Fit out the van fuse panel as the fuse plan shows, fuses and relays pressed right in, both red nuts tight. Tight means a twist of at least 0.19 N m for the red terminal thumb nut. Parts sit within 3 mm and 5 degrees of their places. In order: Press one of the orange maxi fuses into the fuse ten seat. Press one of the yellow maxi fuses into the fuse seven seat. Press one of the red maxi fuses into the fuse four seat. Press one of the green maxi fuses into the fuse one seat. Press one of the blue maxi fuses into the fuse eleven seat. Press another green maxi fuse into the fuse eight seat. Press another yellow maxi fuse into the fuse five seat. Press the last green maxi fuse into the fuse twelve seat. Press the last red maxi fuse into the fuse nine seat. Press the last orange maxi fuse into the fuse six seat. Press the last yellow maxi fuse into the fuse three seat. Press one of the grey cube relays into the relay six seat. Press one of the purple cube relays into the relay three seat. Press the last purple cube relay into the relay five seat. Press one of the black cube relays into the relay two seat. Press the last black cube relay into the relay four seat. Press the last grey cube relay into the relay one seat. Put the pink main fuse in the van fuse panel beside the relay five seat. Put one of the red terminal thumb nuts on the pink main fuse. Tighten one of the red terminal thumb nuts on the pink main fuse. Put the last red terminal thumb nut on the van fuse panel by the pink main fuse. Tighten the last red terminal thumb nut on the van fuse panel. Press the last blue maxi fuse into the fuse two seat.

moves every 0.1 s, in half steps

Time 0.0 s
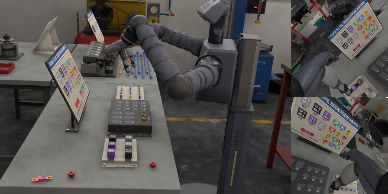C520 R476615696500600500402500517096t515488623i521606624m504606625r487607622l472604602e523583769 L472596604500600500598500483096t515512623i521394624m504394625r487393622l472396602e535593546

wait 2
Ri501500500r500489501l500498501
Ri502500500m501500500r500458494l502476507
Ri502500500m502500500r502437467l506446496
Rm502500500r503449447l507439468
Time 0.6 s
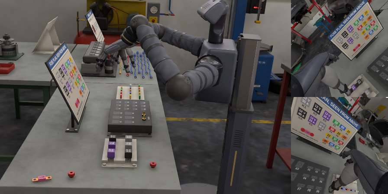C520 R476615696500600500402500517096t515488623i522605624m504606625r487577620l473589608e523583769 L472596604500600500598500483096t515512623i521394624m504394625r487393622l472396602e535593546

Rr502477457l505461455
Rl501489465
Rr500500496l500500486
Rt500501500i501498501m500499500r500501495l500501493
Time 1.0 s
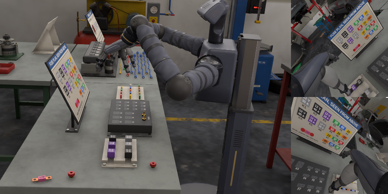C520 R476615696500600500402500518096t515488623i523606624m506606625r490539571l478538563e523583769 L472596604500600500598500483096t515512623i521394624m504394625r487393622l472396602e535593546

R501502506t500509501i500488501m500491500
R501506514500498500500t500511501i500486501m500488500
R505514528500496500500t500514501i500488500m500488500
R506520544500494500500t500512500i500490499m500488500
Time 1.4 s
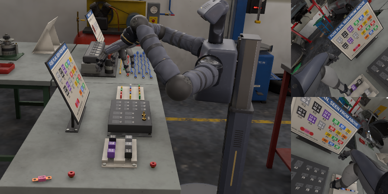C520 R477616698500600500401500516082t515497624i523593626m506596625r490540566l478539559e524584772 L472596604500600500598500483096t515512623i521394624m504394625r487393622l472396602e535593546

R508526558500494500500t500513500i500489500m500488500
R509530565500494500500t500513500i500488500m500488500
R509534569500494500500t500513500i500488500m500488500
R509534571500494500500t500510500i500488500m500488500
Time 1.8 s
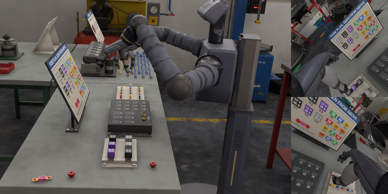C520 R479623713500600500401500511048t515515624i523577625m506580625r490540566l478539559e533589785 L472596604500600500598500483096t515512623i521394624m504394625r487393622l472396602e535593546

R509534571500494500500t500509500i500488500m500488500
R509534571500492500500t500509500i500495500m500490500
R509534571500492500500t500505500i500496500m500495500
R509532569500494500500t500503500m500497500
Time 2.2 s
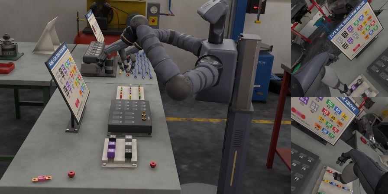C520 R481631728500600500400500506027t515525624i523567625m506567625r490540566l478539559e546595797 L472596604500600500598500483096t515512623i521394624m504394625r487393622l472396602e535593546

R509532569500494500500
R509534571500494500500t500506499i500496499m500496499r500500499
R507534572500494500500t500501500i500499500m500499500r500499500
R507534572500494500500t500505499i500498499m500497499r500500499
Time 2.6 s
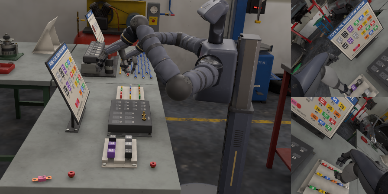C520 R483638744500600500400500501020t515529624i523564625m506564625r490540566l478539559e560600805 L472596604500600500598500483096t515512623i521394624m504394625r487393622l472396602e535593546

R509538567500494500500t500499500i500502500m500501500r500500501
R508544563500494500500
R507552550500494500500
R505558534500496500500
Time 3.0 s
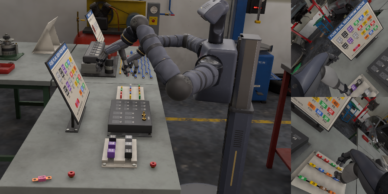C520 R485647757500600500400500496022t515528624i523565625m506565625r490540567l478539559e572603809 L472595604500600500598500483096t515512623i521394624m504394625r487393622l472396602e535593546

R502554518500498500500
R501546506500498500500r500500499
R500534502
R500524500
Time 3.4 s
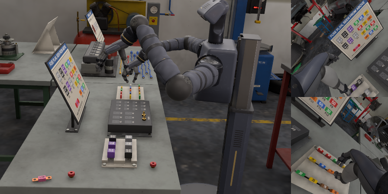C520 R485657759500600500400500495022t515528624i523566625m506565625r490540566l478539559e574606810 L472596604500600500598500483096t515512623i521394624m504394625r487393622l472396602e535593546

R500516500
R500510500
R500506500
hold
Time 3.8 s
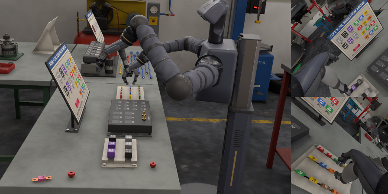C520 R485660759500600500400500495022t515528624i523566625m506565625r490540566l478539559e574607810 L472596604500600500598500483096t515512623i521394624m504394625r487393622l472396602e535593546

hold
R500500500
R502510500
R504524500
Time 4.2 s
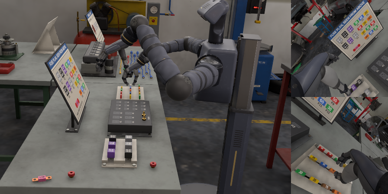C520 R485661759500600500400500495022t515528624i523566625m506565625r490540566l478539559e574607810 L472596604500600500598500483096t515512623i521394624m504394625r487393622l472396602e535593546

R506538499
R504546500t500503500i500497500m500497500
R502538500t500504500
R500526500i500496500m500496500
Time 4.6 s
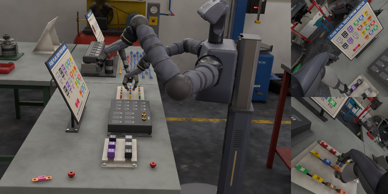C520 R486670759500600500400500495017t515531624i523563625m506563625r490540566l478539559e574609809 L472596604500600500598500483096t515512623i521394624m504394625r487393622l472396602e535593546

R500512498t500503500i500496500m500496500
R500504498t500503500m500496500
R500500500t500503500i500496500m500496500
Rt500503500i500496500m500496500
